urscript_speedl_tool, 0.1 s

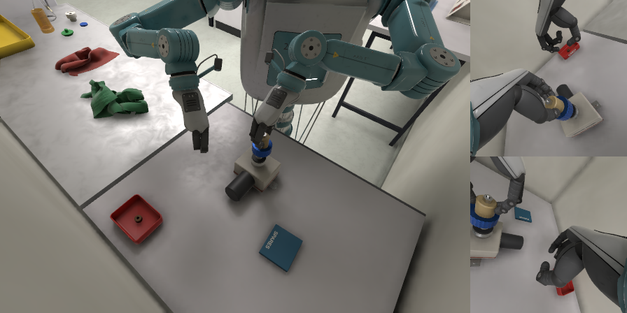R -70 450 386, 0 100 0, 24 0 -97, 14, tips 17 27 106, 17 67 108, 7 43 75. L 87 450 412, 1 100 1, 59 -1 81, 25, tips 15 -26 124, 23 -66 126, 7 -67 125. Base. Camera 622, 3 79 61, 100 -3 0

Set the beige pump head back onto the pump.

speedl(in_tool([0.000, 0.000, 0.000, 0.00, 0.00, 0.00]), a=5) # right
rq_move(219) # right
set_thumb([0.000, 0.000, 0.000]) # right
set_index([0.000, 0.000, 0.000]) # right
set_middle([0.000, 0.000, 0.000]) # right
speedl(in_tool([0.004, -0.005, 0.062, 0.00, 0.00, 0.00]), a=5) # left
rq_move(228) # left
set_thumb([0.000, 0.000, 0.000]) # left
set_index([0.000, 0.000, 0.000]) # left
set_middle([0.000, 0.000, 0.000]) # left
set_base([0.000, 0.000, 0.00])
